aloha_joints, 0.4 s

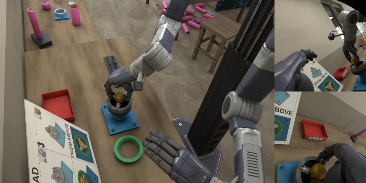R joints -17 20 -38 87 -25 -101 85, 428 -7 135, 1 1 -100, 80 -60 0, 43, tips 15 18 125, 24 76 126, 7 75 125, -10 40 66, -22 39 60. L joints 41 12 17 75 80 -115 -87, 388 281 206, 32 -69 -66, -44 51 -74, 96, tips 15 26 114, 21 -121 115, 4 -121 116, -13 -121 112, -29 -118 92. Torso joints 727. Base. Camera 578 496 761, -26 -61 -75, -94 33 6
[0.708, 0.218, 0.289, 1.313, 1.402, -2.007, -1.522, 1.00, 0.015, 0.026, 0.114, 0.021, -0.121, 0.115, 0.004, -0.121, 0.116, -0.013, -0.121, 0.112, -0.029, -0.118, 0.092, -0.290, 0.344, -0.668, 1.515, -0.441, -1.754, 1.484, 0.44, 0.015, 0.018, 0.125, 0.024, 0.076, 0.126, 0.007, 0.075, 0.125, -0.010, 0.040, 0.066, -0.022, 0.039, 0.060, 0.727, 0.000, 0.000, 0.000]

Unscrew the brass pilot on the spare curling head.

[0.709, 0.216, 0.289, 1.314, 1.403, -2.008, -1.522, 1.00, 0.015, 0.027, 0.114, 0.022, -0.121, 0.115, 0.004, -0.121, 0.116, -0.013, -0.121, 0.112, -0.029, -0.118, 0.092, -0.462, 0.507, -0.541, 1.292, -0.363, -1.993, 1.879, 0.44, 0.015, 0.018, 0.125, 0.024, 0.076, 0.126, 0.007, 0.075, 0.125, -0.010, 0.040, 0.066, -0.021, 0.039, 0.060, 0.727, 0.000, 0.000, 0.000]
